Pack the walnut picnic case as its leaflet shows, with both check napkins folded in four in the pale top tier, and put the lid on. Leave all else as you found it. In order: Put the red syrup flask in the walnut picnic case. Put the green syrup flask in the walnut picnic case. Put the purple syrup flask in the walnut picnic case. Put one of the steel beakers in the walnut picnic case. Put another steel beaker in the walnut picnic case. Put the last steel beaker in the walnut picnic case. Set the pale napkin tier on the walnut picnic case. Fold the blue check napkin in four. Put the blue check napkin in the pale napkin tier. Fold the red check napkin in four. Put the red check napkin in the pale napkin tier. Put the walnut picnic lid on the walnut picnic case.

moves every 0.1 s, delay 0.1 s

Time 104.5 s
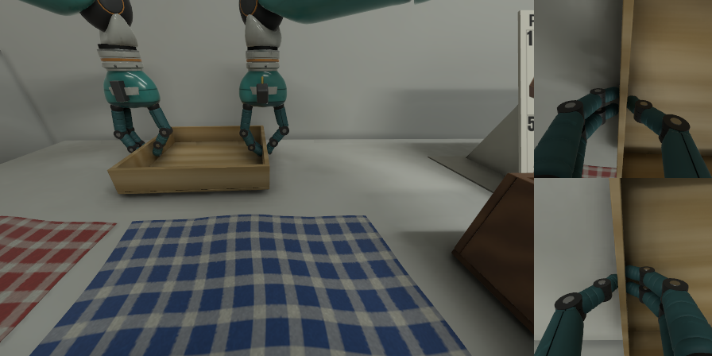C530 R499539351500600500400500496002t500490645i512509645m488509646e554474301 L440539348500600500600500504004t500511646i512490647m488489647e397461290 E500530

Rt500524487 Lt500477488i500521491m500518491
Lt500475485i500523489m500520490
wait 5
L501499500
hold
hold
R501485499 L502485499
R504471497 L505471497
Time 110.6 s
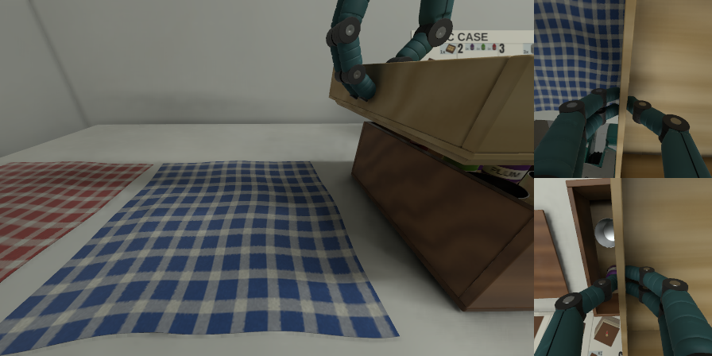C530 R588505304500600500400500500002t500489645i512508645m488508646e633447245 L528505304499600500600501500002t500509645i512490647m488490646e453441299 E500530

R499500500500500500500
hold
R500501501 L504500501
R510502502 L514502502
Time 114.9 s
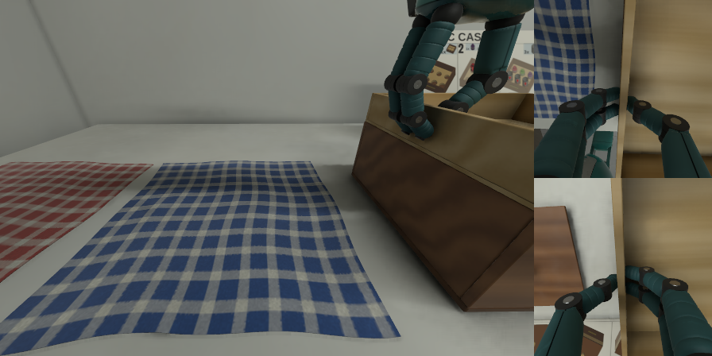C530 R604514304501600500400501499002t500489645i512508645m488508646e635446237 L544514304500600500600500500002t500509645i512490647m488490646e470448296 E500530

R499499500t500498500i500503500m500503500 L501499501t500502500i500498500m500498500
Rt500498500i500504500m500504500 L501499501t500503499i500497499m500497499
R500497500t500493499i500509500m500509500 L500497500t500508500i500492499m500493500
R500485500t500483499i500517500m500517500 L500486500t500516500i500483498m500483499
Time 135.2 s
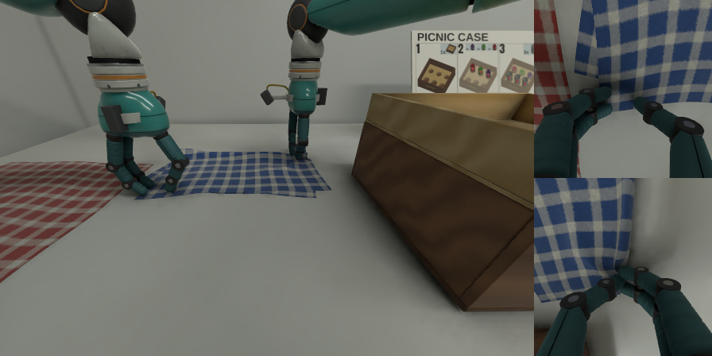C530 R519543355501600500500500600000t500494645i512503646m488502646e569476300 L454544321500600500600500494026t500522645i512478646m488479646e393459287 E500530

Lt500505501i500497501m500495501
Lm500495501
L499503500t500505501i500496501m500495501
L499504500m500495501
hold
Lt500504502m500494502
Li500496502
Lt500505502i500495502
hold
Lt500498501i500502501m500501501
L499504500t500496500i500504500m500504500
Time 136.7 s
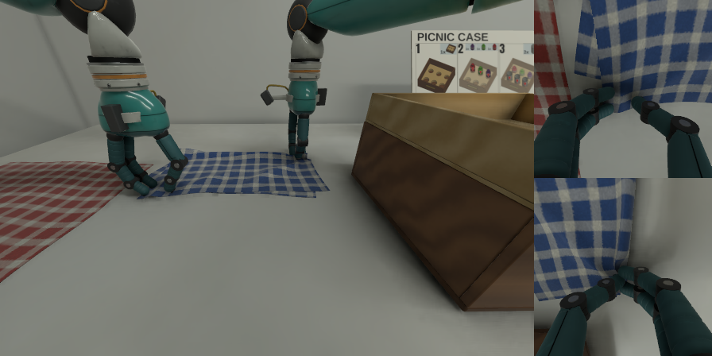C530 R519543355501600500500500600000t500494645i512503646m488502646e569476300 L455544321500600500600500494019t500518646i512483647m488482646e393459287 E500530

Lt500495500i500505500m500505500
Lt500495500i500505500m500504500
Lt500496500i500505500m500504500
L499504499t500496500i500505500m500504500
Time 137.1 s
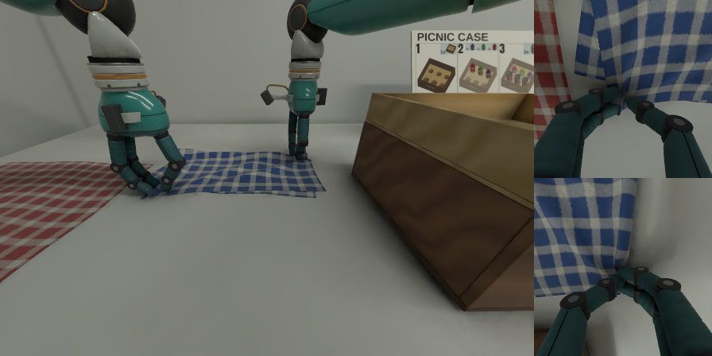C530 R519543355501600500500500600000t500494645i512503646m488502646e569476300 L455544321500600500600500494007t500512645i512489646m488487646e393459287 E500530

Lt500496500i500504500m500504500
Lt500496500i500504500m500504500
Lt500496500i500504500m500504500
L499505499t500501500i500505500m500504500
Li500505500m500505500
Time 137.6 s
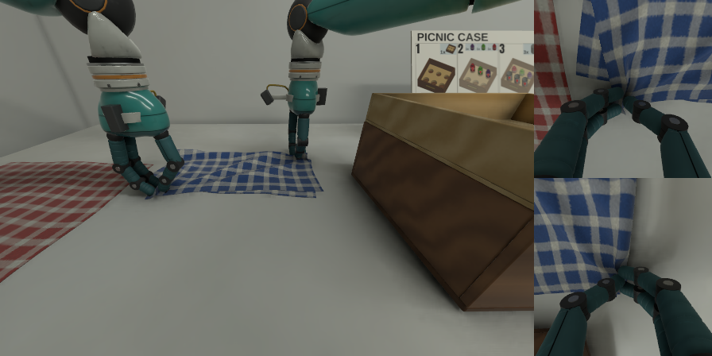C530 R519543355501600500500500600000t500494645i512503646m488502646e569476300 L455544321500600500600500494000t500509646i512493647m488491647e393459287 E500530

L499504499i500501500m500505500
Lm500505500
Lt500499500m500506500
Lt500494498i500506498m500505498
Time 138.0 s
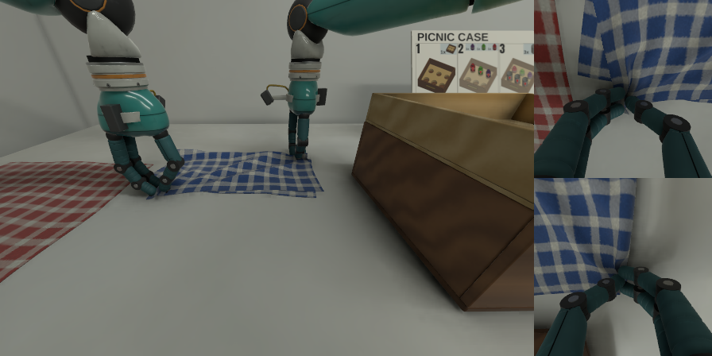C530 R519543355501600500500500600000t500494645i512503646m488502646e569476300 L454544321500600500600500494000t500511646i512494647m488495647e393459287 E500530

Lt500482491i500515493m500512493
Lt500472484i500523488m500520488
Lt500470482i500524487m500522487
Lt500472483i500522487
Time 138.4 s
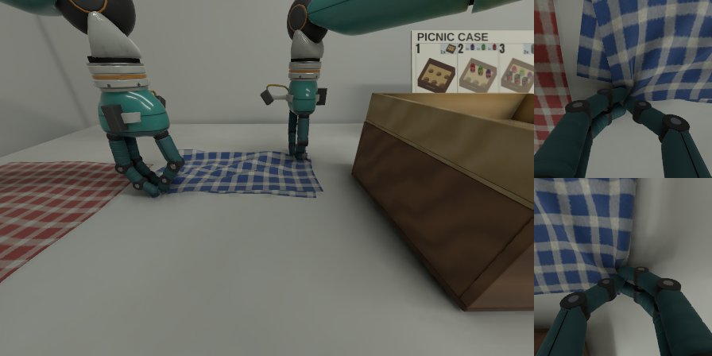C530 R519543355501600500500500600000t500494645i512503646m488502646e569476300 L455544321500600500600500494000t500508644i512497646m488499645e393459287 E500530

hold
hold
L499502500
L497499504499502500500
L496496509499505500500
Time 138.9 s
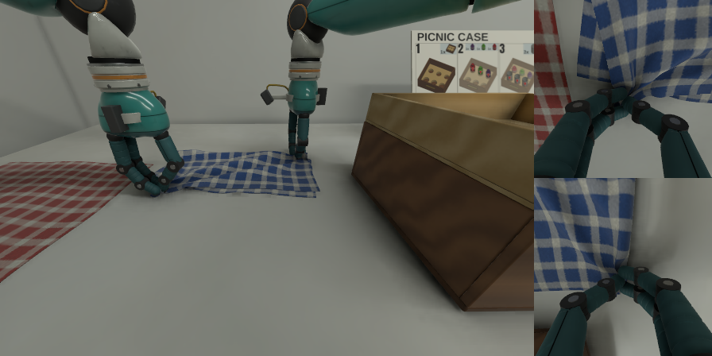C530 R519543355501600500500500600000t500494645i512503646m488502646e569476300 L454544321500600500600500493000t500508644i512497646m488501644e393459287 E500530

L496496513500507500500
L497498513500507500500
L496500514500506501500
L496501514500506501500
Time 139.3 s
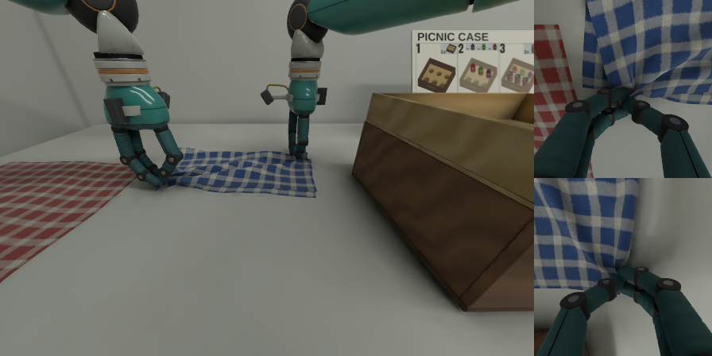C530 R519543355501600500500500600000t500494645i512503646m488502646e569476300 L453543327500600499599500484000t500508644i512497646m488501644e394459288 E500530

L496501514500506500500
L497501512500506500500
L498501507
hold
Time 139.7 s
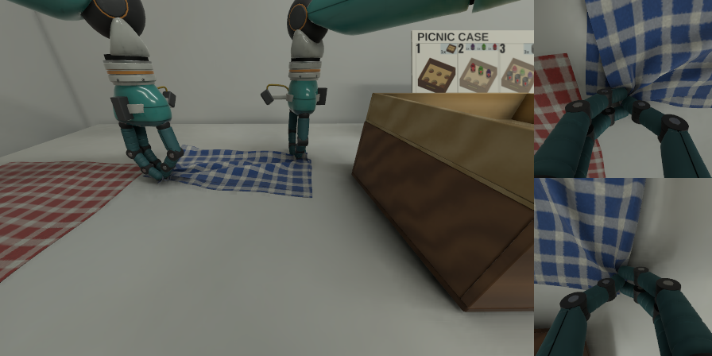C530 R519543355501600500500500600000t500494645i512503646m488502646e569476300 L451543332500600499597500476000t500508644i512497646m488501644e396460289 E500530

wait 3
R500500500t500526483i500480489m500481489 L500500500t500476485i500520489m500514491
R500499500t500511492i500495495m500496495 L500499500t500490493i500505495m500500497
Rt500488499i500516500m500516500 Lt500511500i500484500m500480502
R500499500t500477501i500523501m500526501 L500499500t500522502i500477501m500473503
R500499500t500474502i500527502m500527502 L500499500t500525503i500474502m500470503
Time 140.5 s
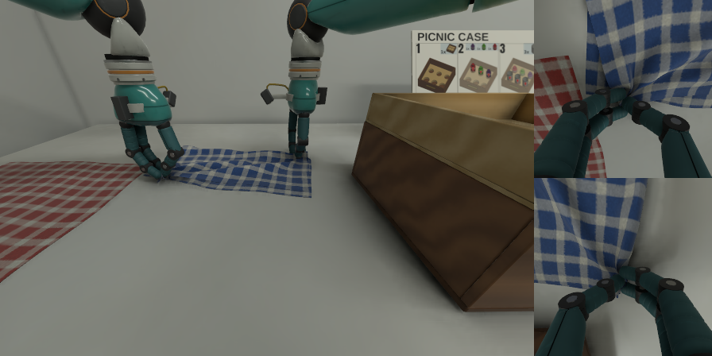C530 R519542355501600500500500600000t500493643i512506644m488506644e569475300 L451543332499600499597500476000t500508643i512494645m488497643e396460289 E500530

R500498500t500485501i500516501m500515501 Lt500515501i500485501m500483501
Rt500495500i500506500m500505500 L500499500t500505500i500494500m500494500
R500497500 L500496500
R500488500 L500486500t500499500
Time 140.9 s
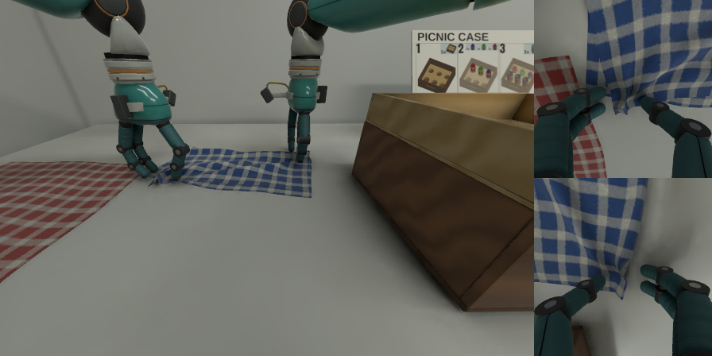C530 R519542355501600500500500600043t500469645i512529646m488529647e569475300 L451543332499600499597500476043t500531645i512471647m488470646e396460289 E500530

R499478499500499500500 L502477499
R495476493500494500500 L511476494501495499500
R490481487500489500500 L520482489501489499500
R486490483500486501500 L527490486500485500500e511492506
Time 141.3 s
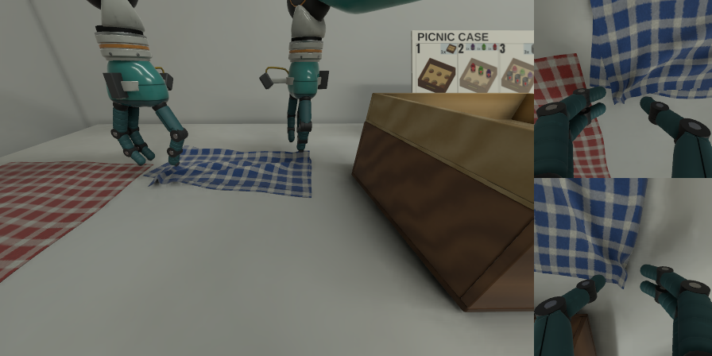C530 R518534353501600500497500600043t500469645i512529646m488529646e570471301 L453535331500600500598500478042t500530645i512471647m488471646e395456288 E500530

R485496482500484500500 L529497485500484500500e515495509
R485500483500482500500 L524500488500487500500e512497507
R485501483499482500500 L516501491500491500500
R484499481500482500500 L508499496500495500500
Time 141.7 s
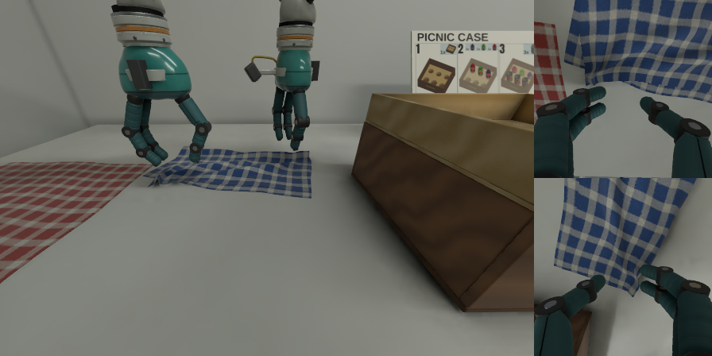C530 R512532346501600500473500596043t500469645i512529646m488529646e571470301 L464532325500600500600500500042t500530645i512471647m488471646e400454291 E500530

R482500478500482500500
R480500477500482500500
R478500475499483500500
R476500472499483500500
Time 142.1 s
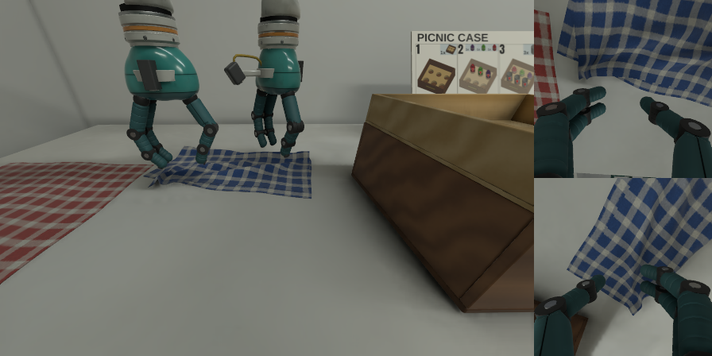C530 R504532337500600501448500585043t500469645i512529646m488529646e569471301 L466532324500600500600500504042t500530645i512471647m488471646e401454292 E500530

R475500470500482500500e489498502
R475500470500482501500e488497502
R476500471500482501500
R477499472500482500500
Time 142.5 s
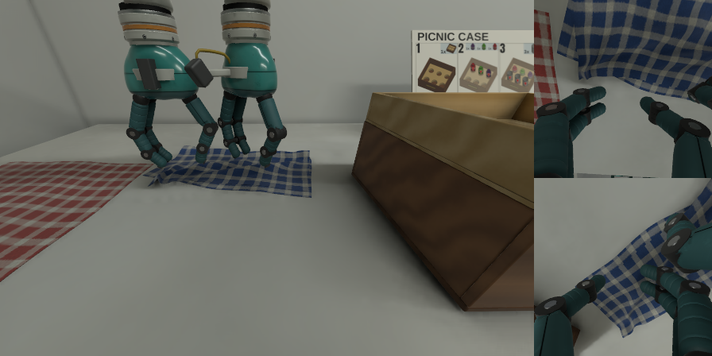C530 R493531325500600500427500569043t500469645i512529646m488529646e564470301 L466532324500600500600500504042t500530645i512471647m488471646e401454292 E500530

R474500469499481500500
R469499463499478501500 Lt500504500
R464498457500474501500 Lt500508500
R502500503501502499500 L501499503499499501500t500508500i500503500m500503500
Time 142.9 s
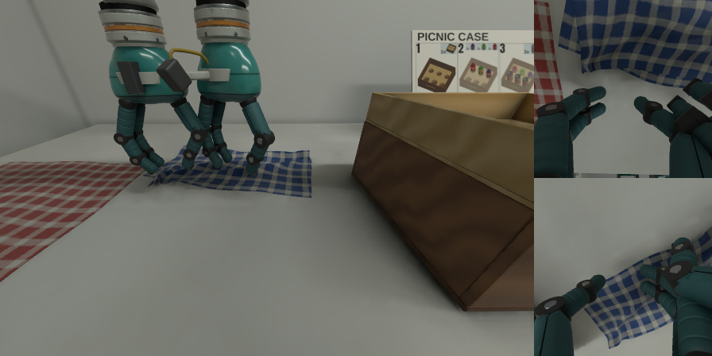C530 R488532319500600499417501555042t500469645i512528646m488529646e560471301 L464533320502600502600498498033t500522645i512471647m488471646e397454289 E500530

R509499510 L506498510498496502500t500510501
Ri500503500 Lt500509501m500503500
Lt500501500
R499500499502497499500 Lt500498500
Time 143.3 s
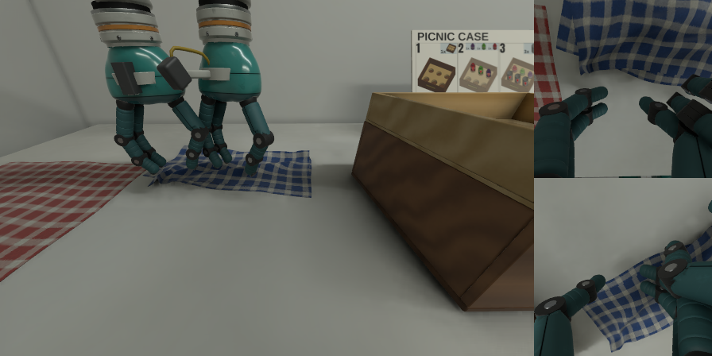C530 R489532320500600498419501559042t500469645i512529646m488529646e561471301 L464533320503600503600498498039t500530646i512474647m488473646e396454289 E500530

R505499499 L498500500t500501500i500497500m500497500
R519498499 L497500501499498501500t500502500
R524499494501496500500 L495500501498498502500
R516500481501489500500 L495499500498498502500
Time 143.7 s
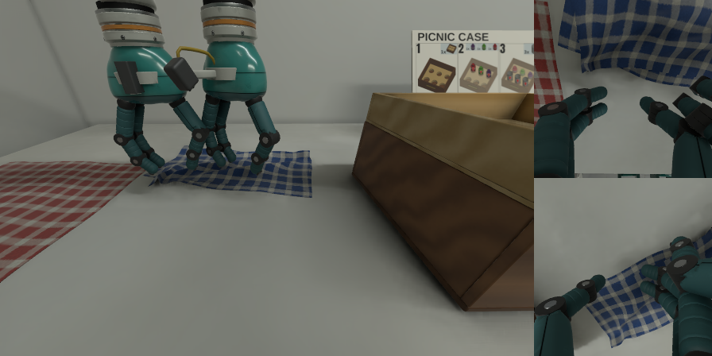C530 R492532319501600499418501557043t500469645i512530646m488529646e564471301 L464533320501600501600499499041t500530646i512472647m488472646e397454290 E500530

R504500470501484500500i500499500 L496499500498498501500
R497500465501482500500 L498499503499497501500t500499500
R493501465501482499500 L502499505
R488502469500482499500e488498502 L505499505500499500500
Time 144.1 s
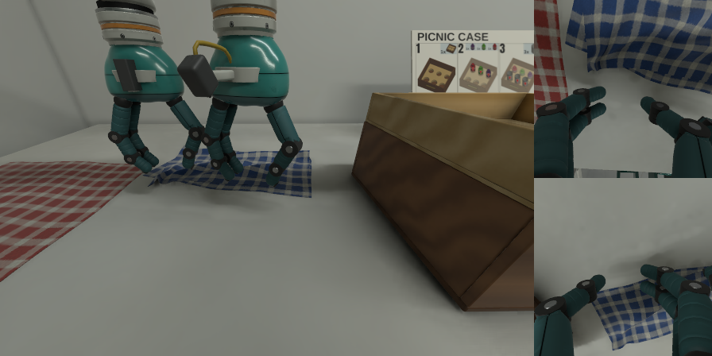C530 R495532308500600501408500539043t500469645i512529646m488529646e570471301 L462532321499600499600501503043t500531646i512471647m488471646e398454290 E500530

R480501474500482500500 L505499505500499500500
R469500479500483500500 L504500505500498500500
R461500485500485500500 L504500504
R457501493500487500500 L503500503
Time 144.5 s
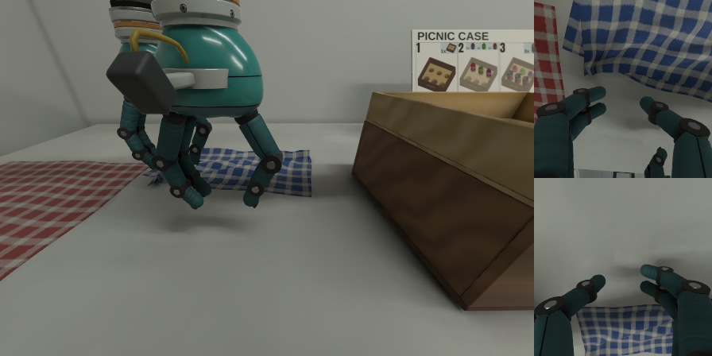C530 R486532297501600502401500513043t500469645i512529646m488529646e560471302 L464532323499600498600501505042t500530646i512471647m488471646e400454291 E500530

R461501497500489500500 L503500503
R469500499500491500500 L503500502500499500500
R480500500500494500500 L502500501
R491500500
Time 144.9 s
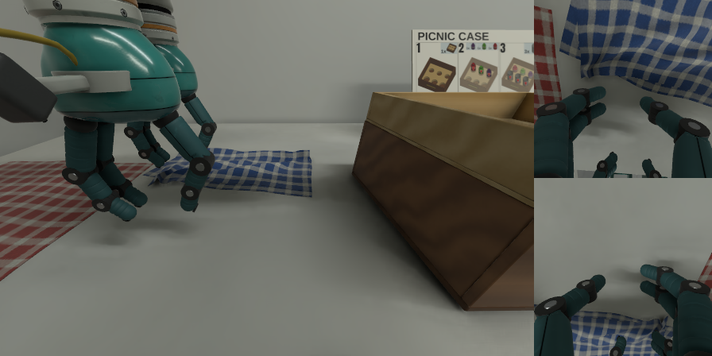C530 R470532295501600502400501496043t500469645i512529646m488529646e544471300 L466532324499600498600501506042t500530646i512471647m488471646e402454292 E500530

hold
hold
B501500499
B507503491
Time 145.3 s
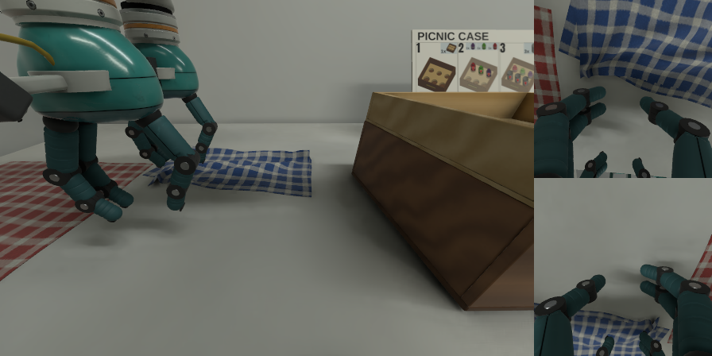C530 R468532295501600502400501494043t500469645i512529646m488529646e541471300 L466532324499600498600501506042t500530646i512471647m488471646e402455292 E500530

L500500501 B519509475
B533516457
B544520445
B548521440
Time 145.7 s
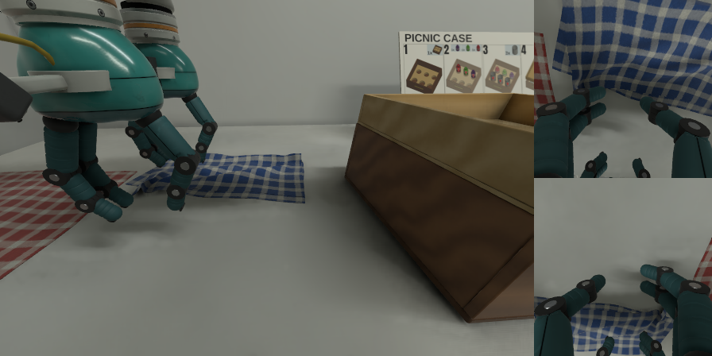C530 R468532295501600502400501494043t500469645i512529646m488529646e541471301 L466531324499600499600501506042t500530646i512471647m488471646e401455293 E500530

B546519443
B537516454
B523511470
B509504488
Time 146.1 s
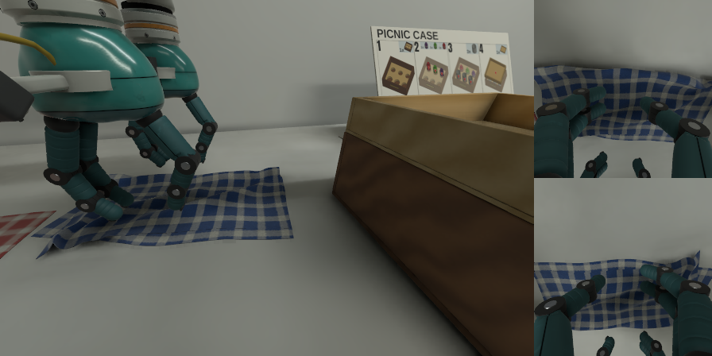C531 R468532295501600501400501494043t500469645i512529646m488529646e542471299 L466532324499600498600501506042t500530646i512471647m488471646e402454292 E500530

hold
hold
hold
hold
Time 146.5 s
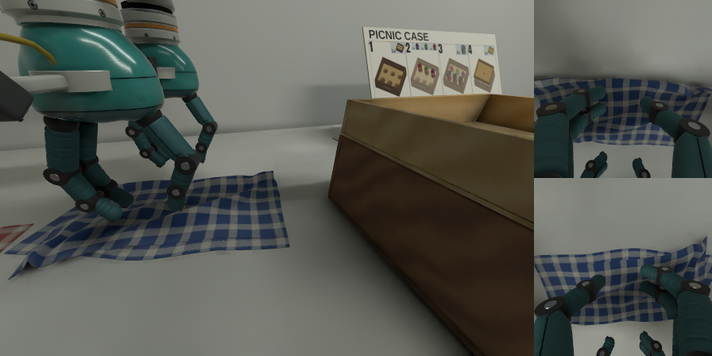C530 R468532295501600502400501494043t500469645i512529646m488529646e541471300 L466532324499600499600501506042t500530646i512471647m488471646e401455293 E500530

hold
hold
R500502499 L501502499
R499513500499501501500 L501513498501501499500
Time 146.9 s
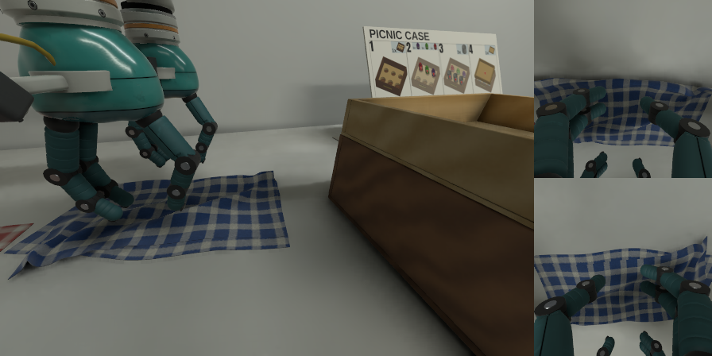C530 R468532295501600502400501494043t500469645i512529646m488529646e542471300 L466532324499600498600501506042t500530646i512471647m488471646e402455292 E500530

R499524501498502501500 L501524497502502499500
R500524500 L501525498
R500518500500501500500 L501519499500501500500
R500514500 L501514500
